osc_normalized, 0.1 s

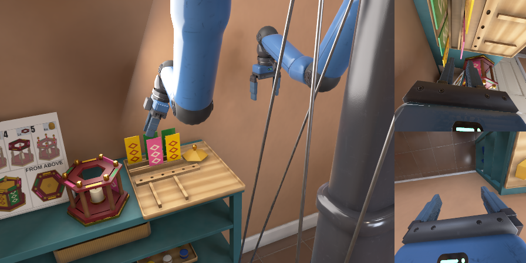R 554 -264 1018, 0 0 -100, 0 100 0, 94. L 567 217 972, 7 42 -91, -99 11 -3, 30. Base. Camera -410 458 1450, 82 -36 -44, -42 -91 -5

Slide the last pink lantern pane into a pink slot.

[0.000, 0.000, 0.000, 0.000, 0.000, 0.000, -1.00, 0.008, -0.016, -0.003, -0.003, -0.004, 0.024, 0.37, 0.000, 0.000, 0.000]
